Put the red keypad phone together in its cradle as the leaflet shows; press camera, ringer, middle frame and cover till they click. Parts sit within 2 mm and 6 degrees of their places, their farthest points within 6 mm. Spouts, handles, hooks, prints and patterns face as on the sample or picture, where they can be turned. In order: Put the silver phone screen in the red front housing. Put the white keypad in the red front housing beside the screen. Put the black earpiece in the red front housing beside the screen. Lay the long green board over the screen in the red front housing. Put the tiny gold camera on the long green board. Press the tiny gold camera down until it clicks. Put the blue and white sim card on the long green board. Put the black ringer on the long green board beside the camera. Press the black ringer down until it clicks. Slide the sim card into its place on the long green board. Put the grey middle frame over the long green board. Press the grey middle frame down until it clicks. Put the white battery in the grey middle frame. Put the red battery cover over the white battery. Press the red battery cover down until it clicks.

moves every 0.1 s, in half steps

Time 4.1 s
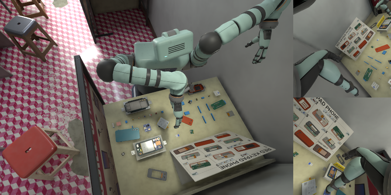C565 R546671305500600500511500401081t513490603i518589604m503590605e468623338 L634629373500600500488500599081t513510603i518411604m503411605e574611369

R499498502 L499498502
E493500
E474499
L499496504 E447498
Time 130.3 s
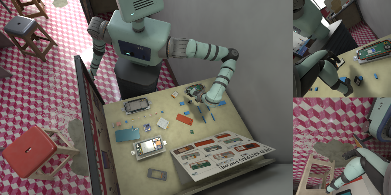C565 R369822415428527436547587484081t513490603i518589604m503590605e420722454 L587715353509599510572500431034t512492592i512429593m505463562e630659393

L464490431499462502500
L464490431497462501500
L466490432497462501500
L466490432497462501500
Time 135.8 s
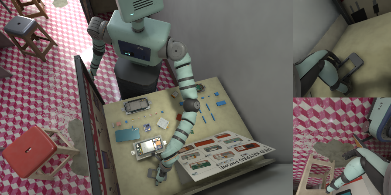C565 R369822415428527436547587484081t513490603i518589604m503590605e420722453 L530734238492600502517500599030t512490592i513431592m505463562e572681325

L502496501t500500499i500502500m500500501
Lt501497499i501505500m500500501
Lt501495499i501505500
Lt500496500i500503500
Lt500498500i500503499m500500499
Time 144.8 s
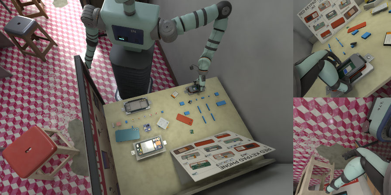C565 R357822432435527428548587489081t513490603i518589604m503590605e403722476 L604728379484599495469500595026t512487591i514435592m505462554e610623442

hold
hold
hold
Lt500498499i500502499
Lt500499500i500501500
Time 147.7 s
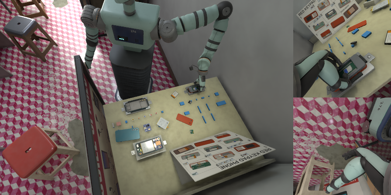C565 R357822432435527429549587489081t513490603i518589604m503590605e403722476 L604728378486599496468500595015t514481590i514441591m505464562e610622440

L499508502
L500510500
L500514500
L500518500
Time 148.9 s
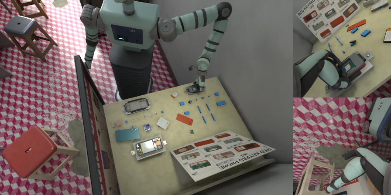C565 R357822432436527428549587489081t513490603i518589604m503590605e403722476 L604729379487599496469500595014t514479588i514441589m505464559e611624439

L499488497t500504503i500497502m500500503
L499472497t499505502m500500504
L500466500i499497500
L496472502m500500501
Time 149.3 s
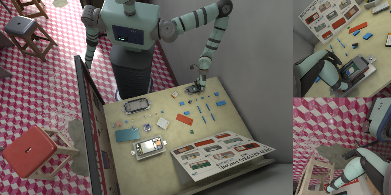C565 R357822432435527429548587489081t513490603i518589604m503590605e403722476 L604724378487599496469500595020t513483591i514438591m505464563e609620441

L496482502
hold
hold
hold
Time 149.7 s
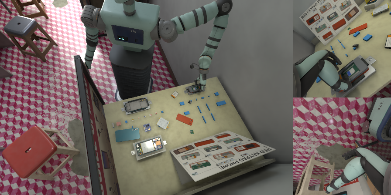C565 R357822432435527429548587489081t513490603i518589604m503590605e403722476 L604723378487599496469500595021t513484591i514437591m505464562e608619442

hold
L490490496500504500500t500502500i500498501
L477484488500510500500
L455484474500520500500i500499500
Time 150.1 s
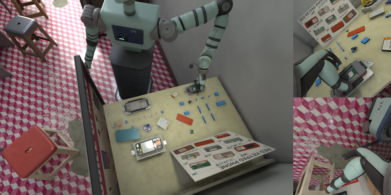C565 R357822432435527428548587489081t513490603i518589604m503590605e403722476 L600721376487599496474500597023t513485591i514436592m505464562e608618441

L434488458500530500500
L422492451500534500500
L418492450500536500500
L418492450499538502500
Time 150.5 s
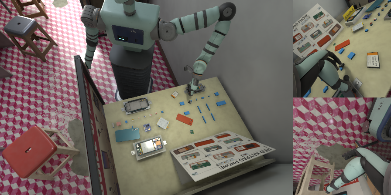C565 R357822432435527429548587489081t513490603i518589604m503590605e403722476 L583720366487599500501500600023t513486591i514436591m505464562e609617429

L418494450499538502500
L424494452500538500500
L430494458500538500500
L438492463497538501500
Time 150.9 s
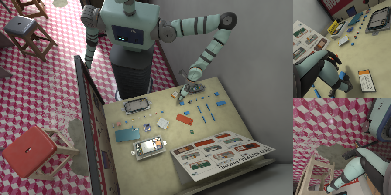C565 R357822432435527429549587489081t513490603i518589604m503590605e403722476 L567720356488599505529499596023t513486591i514436591m505464562e609621416

L447490469497536501500
L463492476499530502500
L475492487499524502500
L480494490497522501500e488496478
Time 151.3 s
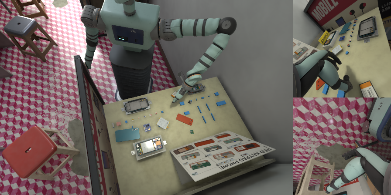C565 R357822432435527429548587489081t513490603i518589604m503590605e403722476 L560719352488599508547499588023t513486591i514436591m505464562e608623409

L483496489497524501500e517540506
L485494493497530501500e552606545
L487492501499536502500e548618547
L495492508500538500500
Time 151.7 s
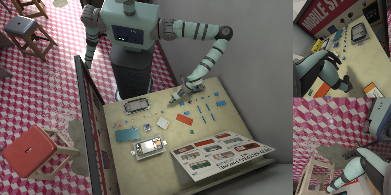C565 R357822432435527428548587489081t513490603i518589604m503590605e403722475 L557718351490599509568500573023t513486591i514436591m505464562e615639415

L497494512500540500500
L501494513500538500500
L503494514500538500500
L505494515500538500500
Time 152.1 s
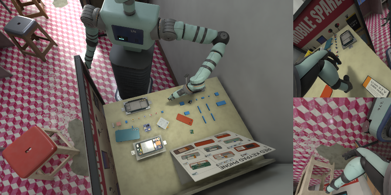C565 R357822432435527429549587489081t513490603i518589604m503590605e403722475 L558718354493599512587500549023t513486591i514436591m505464562e617650417

L506494513500536500500
L506494513501536498500
L506494516501538498500
L506492516500538500500
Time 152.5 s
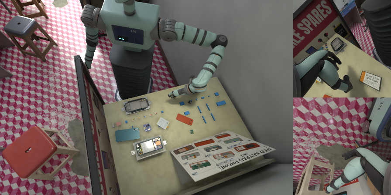C565 R357822432435527429548587489081t513490603i518589604m503590605e403722475 L559717356496599513596500526023t513486591i514436591m505464562e616655416

L505492515500538500500
L506494513501536498500
L505494515501536498500
L505494515500538500500
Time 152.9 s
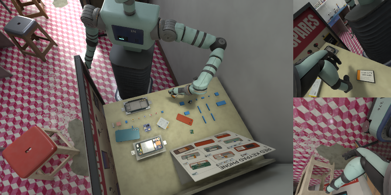C565 R357822432435527429549587489081t513490603i518589604m503590605e403722475 L561716359501599514600500494023t513486591i514436591m505464562e616657412

L505494515500538500500
L505494515500536500500
L506492516500536500500
L506494516501538498500
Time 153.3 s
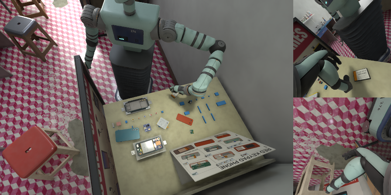C565 R357822432435527429549587489081t513490603i518589604m503590605e403722475 L563715362504599513594500466023t513486591i514436591m505464562e614659409

L505496515501538498500
L505500515500536500500
L505510515500536500500
L505524515500536500500
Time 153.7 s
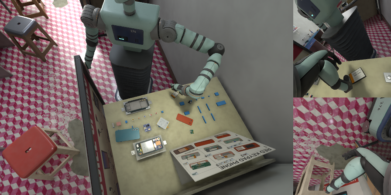C565 R357822432435527429549587489081t513490603i518589604m503590605e403722475 L564717365507599512583500444023t513486591i514436591m505464562e613661405

L504536512498528499500
L502544508498514499500
L500540504500506500500
L499526502
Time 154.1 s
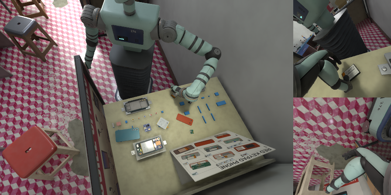C565 R357822432435527429549587489081t513490603i518589604m503590605e403722475 L564727366509599511574501432023t513486591i514436591m505464562e611668404

L499510502
L499502502
hold
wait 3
L501496503
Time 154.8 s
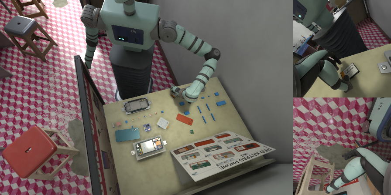C565 R357822432435527429549587489081t513490603i518589604m503590605e403722475 L564728366509599510574500432023t513486591i514436591m505464562e611669404

L501496506
L500496504
hold
hold
L501506503500498500500
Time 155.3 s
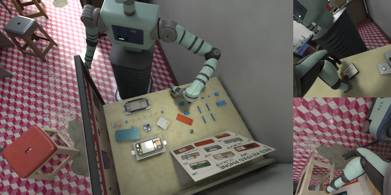C565 R357822432435527429549587489081t513490603i518589604m503590605e403722475 L565728367509599510574500433023t513486591i514436591m505464562e611669404

L501516503
L501522503500498500500
L501522503
L501514503
